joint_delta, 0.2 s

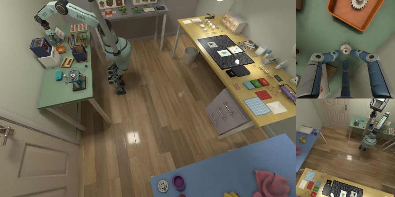R joints 17 49 59 3 63 -23, 603 -193 875, 1 0 -100, 100 9 1, 27, tips 0 -21 146, 19 11 147, -18 10 146. Torso joints 237. Base. Camera -240 1318 1760, -10 -50 -86, -98 18 1

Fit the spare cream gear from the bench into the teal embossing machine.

R499507501500493501494t500503499i495497498m504497498 B500500500
